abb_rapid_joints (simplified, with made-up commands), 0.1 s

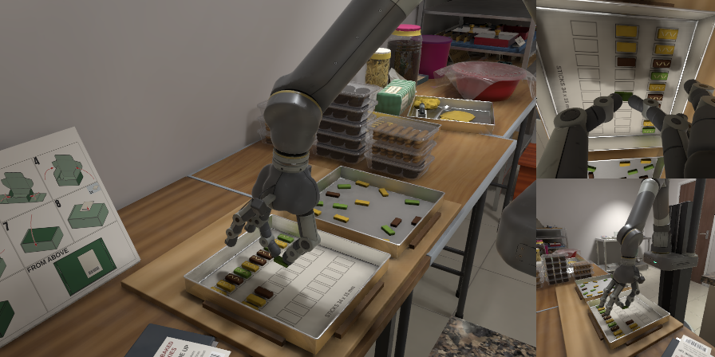R joints -44 29 -7 113 -9 38 19, 472 309 87, 9 1 -100, 99 14 9, 8, tips 0 -17 175, 30 95 176, 0 14 177, -30 95 176. Torso joints 666. Camera -60 897 608, 63 -65 -43, -72 -69 -1
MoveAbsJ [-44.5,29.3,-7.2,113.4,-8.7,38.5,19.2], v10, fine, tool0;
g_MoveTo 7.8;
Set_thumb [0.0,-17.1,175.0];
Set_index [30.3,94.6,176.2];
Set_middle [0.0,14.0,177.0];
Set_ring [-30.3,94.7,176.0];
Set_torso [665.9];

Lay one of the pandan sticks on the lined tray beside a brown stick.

MoveAbsJ [-45.8,33.1,-6.6,111.4,-7.6,35.8,21.6], v300, fine, tool0;
g_MoveTo 0.0;
Set_thumb [0.0,-13.3,173.7];
Set_index [30.3,94.2,176.3];
Set_middle [0.0,8.6,175.0];
Set_ring [-30.3,94.4,176.1];
